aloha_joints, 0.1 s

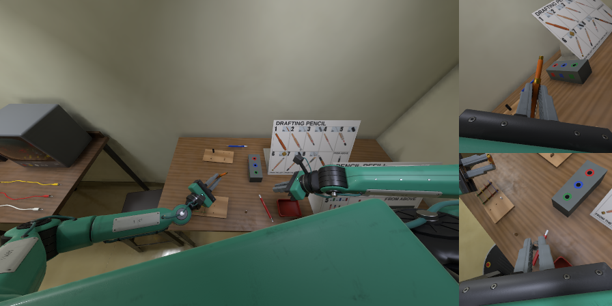R joints 41 89 -84 141 -138 28 -148, 348 -275 169, 38 47 -80, 62 -77 -16, 10. L joints 46 35 -102 112 -62 -39 -110, 468 -47 142, 64 -77 -9, -62 -44 -65, 12. Torso joints 741. Camera 127 -20 745, 60 -15 -78, -24 -97 0
[0.807, 0.610, -1.781, 1.950, -1.091, -0.688, -1.917, 0.11, 0.712, 1.559, -1.466, 2.461, -2.405, 0.496, -2.583, 0.09, 0.741]

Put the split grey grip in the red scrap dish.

[0.807, 0.609, -1.781, 1.949, -1.089, -0.688, -1.917, 0.00, 0.662, 1.618, -1.500, 2.459, -2.478, 0.561, -2.572, 0.00, 0.741]
